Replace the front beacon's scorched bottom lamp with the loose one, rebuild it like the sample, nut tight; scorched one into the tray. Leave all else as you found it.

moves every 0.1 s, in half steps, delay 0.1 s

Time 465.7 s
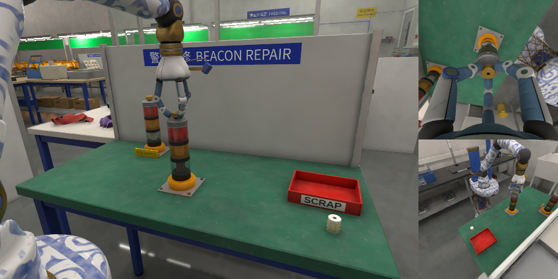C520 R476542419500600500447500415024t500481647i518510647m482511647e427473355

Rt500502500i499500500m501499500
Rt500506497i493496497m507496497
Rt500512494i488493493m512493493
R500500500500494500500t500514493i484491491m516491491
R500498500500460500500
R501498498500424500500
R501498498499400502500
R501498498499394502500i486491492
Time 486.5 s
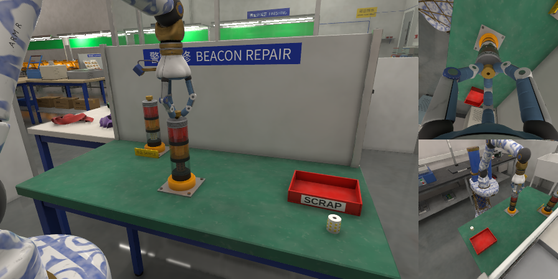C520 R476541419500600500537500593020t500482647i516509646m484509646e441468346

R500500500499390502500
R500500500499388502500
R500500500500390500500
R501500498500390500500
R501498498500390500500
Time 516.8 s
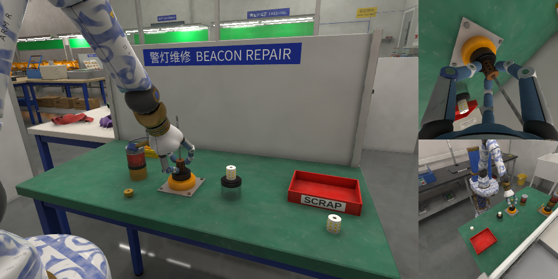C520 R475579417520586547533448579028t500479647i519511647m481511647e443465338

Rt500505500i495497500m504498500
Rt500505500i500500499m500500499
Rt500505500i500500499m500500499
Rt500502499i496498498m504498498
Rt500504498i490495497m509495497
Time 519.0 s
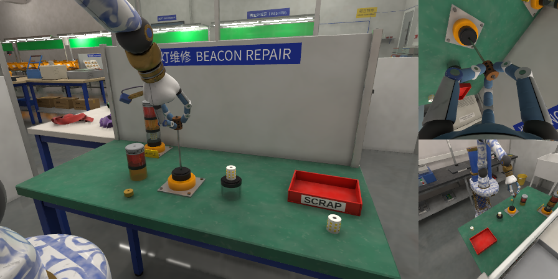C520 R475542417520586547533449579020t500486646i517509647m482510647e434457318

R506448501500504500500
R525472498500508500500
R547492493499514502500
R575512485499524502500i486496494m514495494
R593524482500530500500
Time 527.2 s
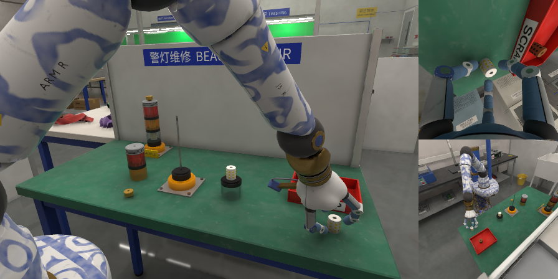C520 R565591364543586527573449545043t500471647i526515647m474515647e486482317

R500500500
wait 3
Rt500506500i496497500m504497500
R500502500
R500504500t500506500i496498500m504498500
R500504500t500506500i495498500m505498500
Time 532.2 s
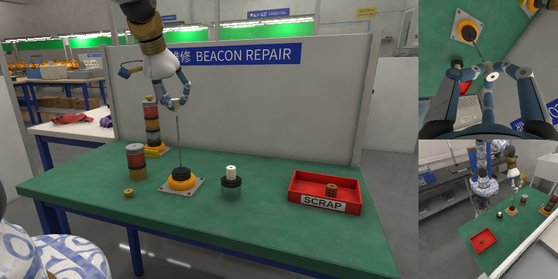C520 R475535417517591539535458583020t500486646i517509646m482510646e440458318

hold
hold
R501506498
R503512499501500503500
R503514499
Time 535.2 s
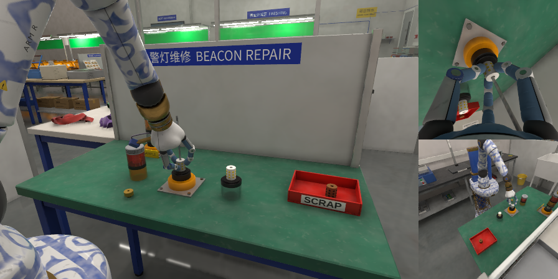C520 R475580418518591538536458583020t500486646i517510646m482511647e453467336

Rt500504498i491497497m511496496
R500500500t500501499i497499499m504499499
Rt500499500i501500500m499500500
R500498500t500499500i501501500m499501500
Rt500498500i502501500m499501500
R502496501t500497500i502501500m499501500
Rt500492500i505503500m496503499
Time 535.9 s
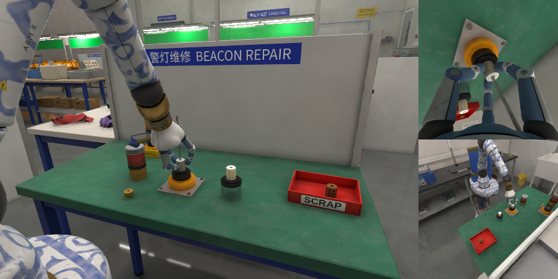C520 R475579417518591538536458583024t500484646i518511647m480512647e453467336

R500496500t500490500i505503500m495503499
Ri503502500m497502500
R500496500i501500500m500499500
Rm501499500
hold
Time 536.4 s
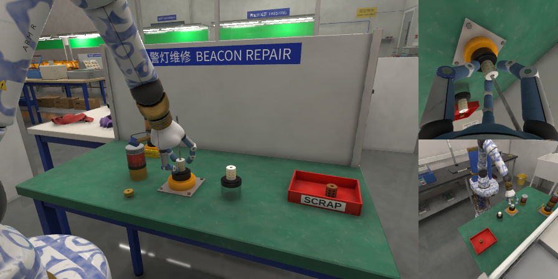C520 R475579418518591538536458584038t500474646i523514647m476514647e453467336

hold
R498488495t500494500i505503500m495503500
R496476489t500488500i510506500m490506500
R496466479t500484500i514508500m486508500
R501462468t500485500i514508500m486508500
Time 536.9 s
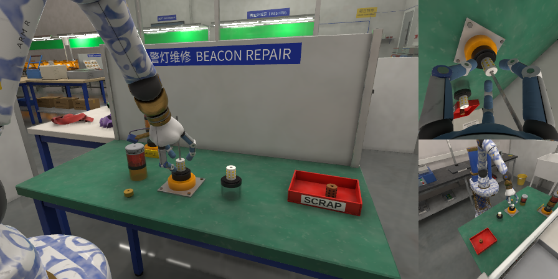C520 R475575416518591538535458583051t500466646i529517647m471517647e452465333

R515460446t500490500
R533464427501500503500m495503500
R553472421
R570482426
R588490441e528502458
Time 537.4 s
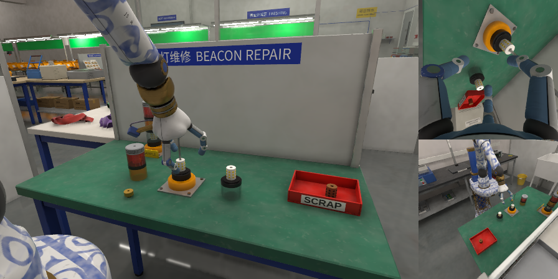C520 R485566398518591538536458583077t500453646i540523647m460523647e448460316

R596498457501502503500
R597508478
R583518495
R557522506
R532520508
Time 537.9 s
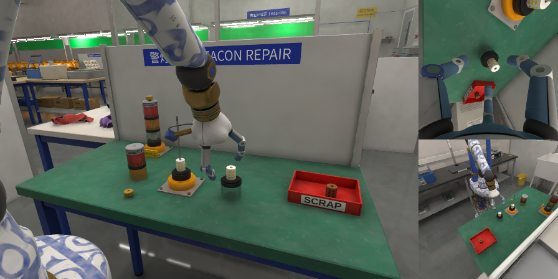C520 R506568393516591539537458583077t500453646i540523647m460523647e460463312

R513512506
hold
hold
hold
hold
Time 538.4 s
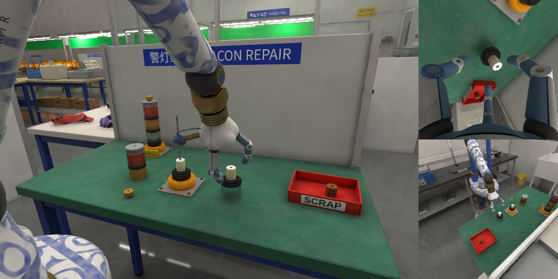C520 R509570394517591539537458583077t500453646i540523647m460523647e465466313

R500512504
R503526508
R508548517
R510562522
R511568525
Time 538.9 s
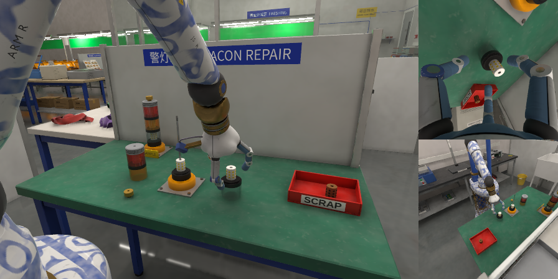C520 R510578396517591539537458583077t500453646i540523647m460523647e468468316

R508564521
R504548515
R504532511
hold
R502504501
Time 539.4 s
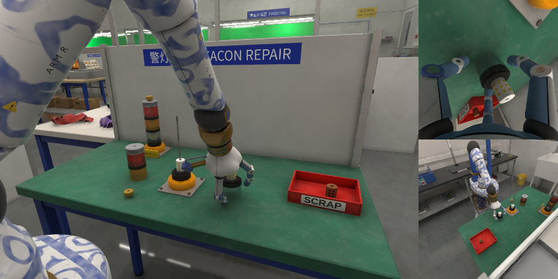C520 R512591401517591539537458583077t500453646i540523647m460523647e475475326

hold
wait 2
Rt500505500i496498500m504497500
R500502500
R501504498t500505500i496497500m504498500
R501504498t500505500i496497500m505498500
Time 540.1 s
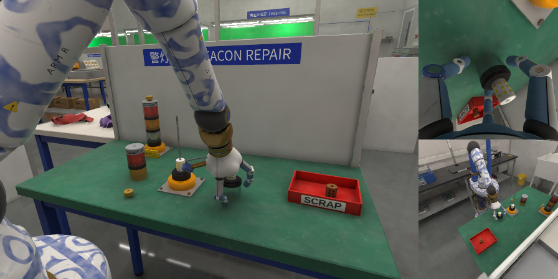C520 R512591401517591539537458583071t500456647i538522647m462522647e475475327

Rt500505500i496497500m505498500
Rt500505500i496498500m504497500
R500500500t500505500i500501500m504497500
Rt500505500i501501500m500499500
Rt500505500
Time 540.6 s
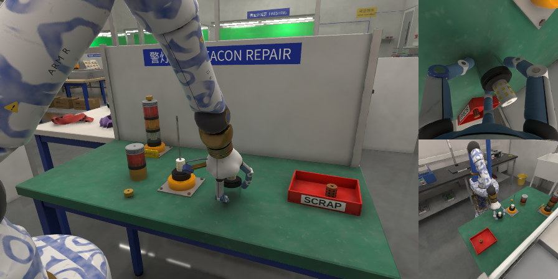C520 R512592400517591539537458583061t500463647i535520647m467519647e476475327

Rt500505500
Rt500505500
Rt500505500
Rt500505500
Rt500505500
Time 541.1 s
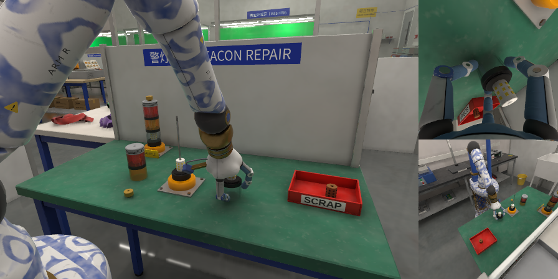C520 R512592400517591539537458583056t500471646i536521647m466519647e476475327

Rt500501500i498499500m503499500
Rt500504498i492496498m509496498
R500498500t500508497i487492497m514492496
R500488500t500510496i485492496m515492495
R500472500
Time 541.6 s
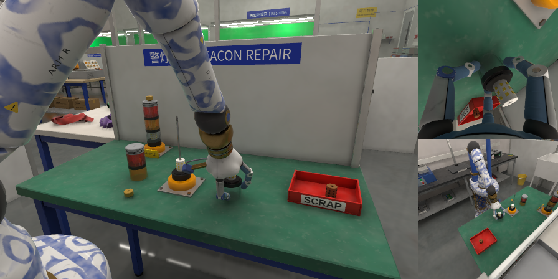C520 R512591400517591539537458583051t500475646i534519646m468517646e476475327

R498448499
R497426501
R491408505
R485398509
R475394511499498502500
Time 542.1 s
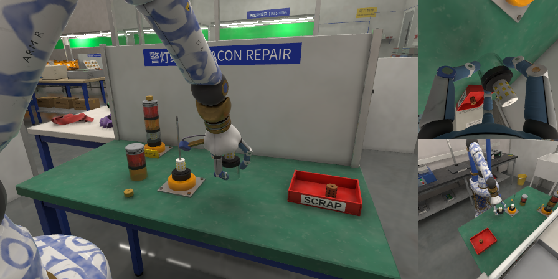C520 R510574401517591539537458583050t500475646i534519646m468517646e470470321

R467398514
R460402517
R451406522
R443412525
R437420529
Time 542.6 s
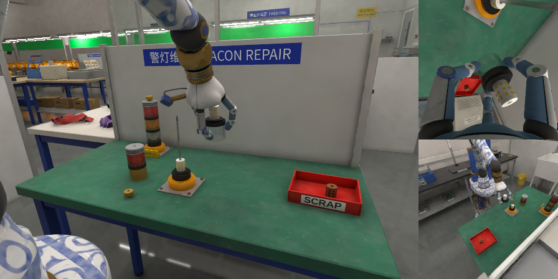C520 R500548405517591538537458583050t500475646i534519646m468517646e454462315

R429428532
R422438533497498501500
R422452533
R430472530
R451500522
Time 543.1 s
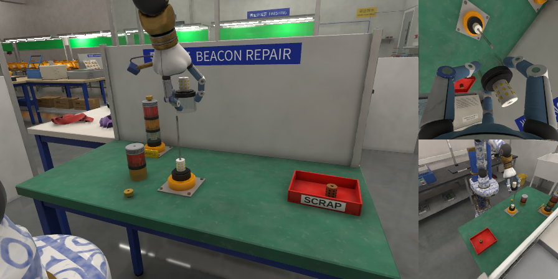C520 R480532413516591537536459584050t500475646i534519646m468517646e441458316

R470522513
R489544506e520504504
R497554501
R500548500i485494496m514494496
R498532499
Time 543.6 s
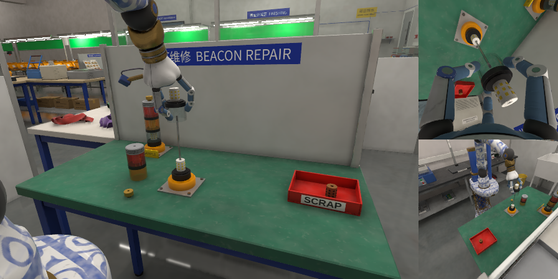C520 R475541415516591537536459584050t500475646i534519646m468517646e443459317

R498514499
hold
hold
R500500500
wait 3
R502506501
R503514503498500499500
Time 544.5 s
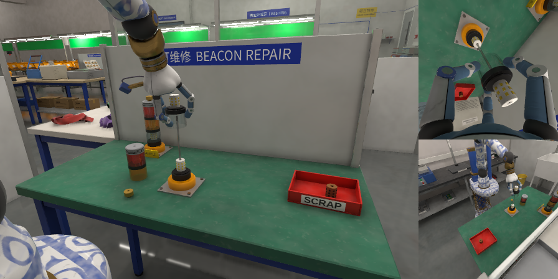C520 R475544415516591537536459584050t500475646i534519646m468517646e445459318

R503520503
R502520501
R501520498
R500522500
R500524500
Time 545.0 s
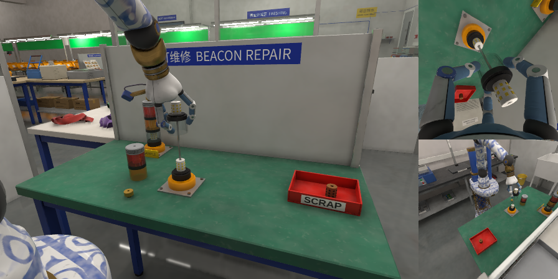C520 R475550416516592537536460584050t500475646i534519646m468517646e448460320

R498528499
R500540500
R500558500
R501572498
R501578498
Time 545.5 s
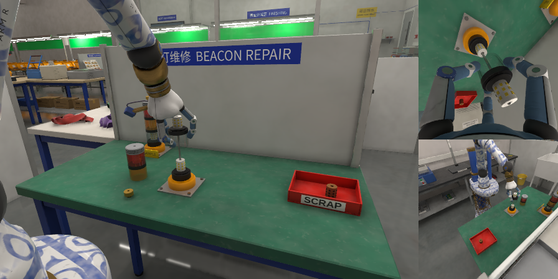C520 R475561416516592537536460584050t500475646i534519646m468517646e451462324

R500574500
R498564499
R499544497
R499526497
R500516500
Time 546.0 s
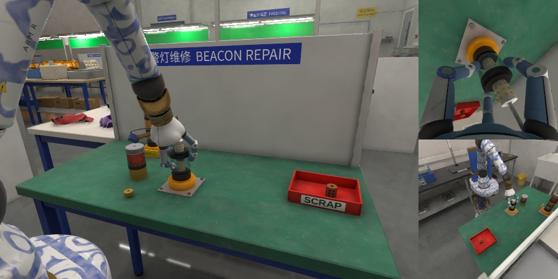C520 R475577416516592537536460584050t500475646i534519646m468517646e456466332

R500512500
Rt500508497i485494496m515495496
R500502500
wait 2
R500500500t500506498i489496497m511496497
R500498500t500502499i496498499m504499499
Rt500499500i501500500m499500500
R500496500i501500500m499501500
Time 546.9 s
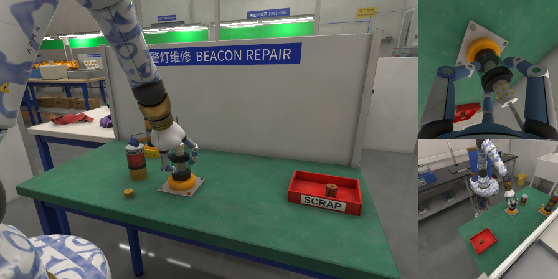C520 R475579416516592537536460584052t500475646i535520646m467518646e456467334

Rt500498500i501501500m499501500
R500496500t500498500i502501500m498501500
R500496500t500492500i505503500m496503500
R500496500t500483500i509506500m491506500
R500496500i507504500m493505500
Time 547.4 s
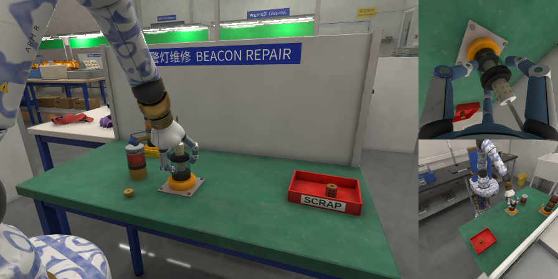C520 R475578416516592537536460584061t500469646i538522646m464520646e456467334

Ri503502500m497503500
Rt500496500i499499500m501500500
Ri497498500m502499500
Ri496498500
hold
R501496498t500498500i499500500m499501500
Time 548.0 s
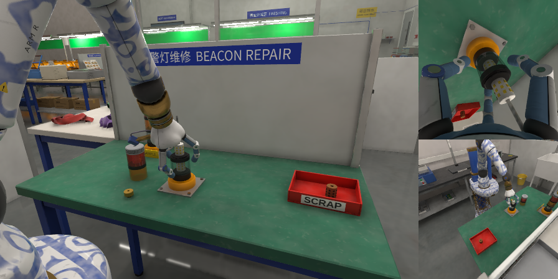C520 R475578416516592537536460584075t500455646i541523646m460523646e456467333

R499486493i501501500e504496486
R493472486497498501500
R483448475495496502500
R470430469489492504500
R444426473484488506500
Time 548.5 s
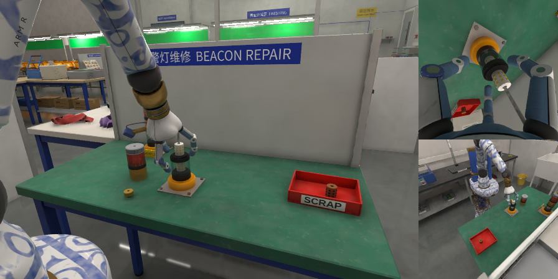C520 R473570412515593535535462586077t500454646i541524646m460523646e455464328

R420436488479484508500
R404452519476482509500
R399470545476480509500
R408490573476480509500
R426506587477482507500
